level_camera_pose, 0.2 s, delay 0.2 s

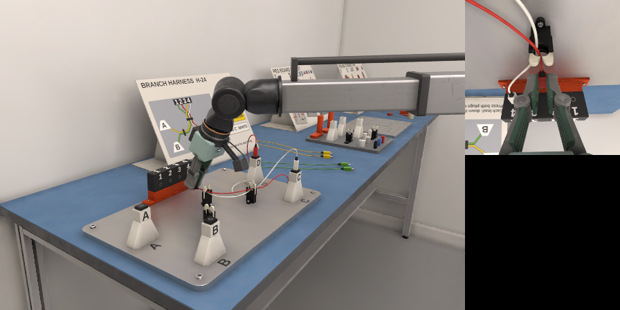R -84 319 829, -35 90 25, -57 0 -82, 10. Base. Camera 383, 1 29 96, 100 -2 0
R479580457465590525443500418010 B500500500

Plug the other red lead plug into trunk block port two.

R475579457465590525442500418000
